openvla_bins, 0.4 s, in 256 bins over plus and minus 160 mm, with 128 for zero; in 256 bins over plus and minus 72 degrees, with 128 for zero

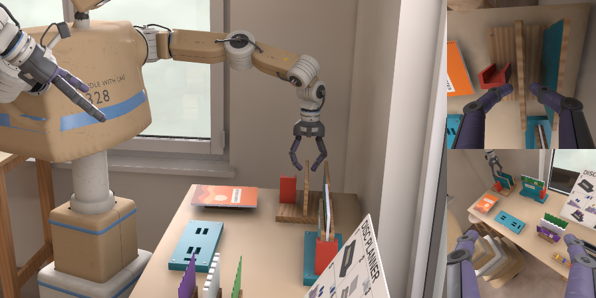R -256 -93 1034, 62 50 60, 41 44 -80, 126, tips 0 -74 146, 0 74 147. L 253 52 1634, -1 95 31, 99 6 -15, 24, tips 0 20 146, 0 -20 146. Base. Camera 1500, 0 -95 -31

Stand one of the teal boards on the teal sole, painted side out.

128 128 128 128 128 128 255 128 128 128 128 128 128 128 143 133 128 128 128 21 128 124 128 128 130 128 128 128 128
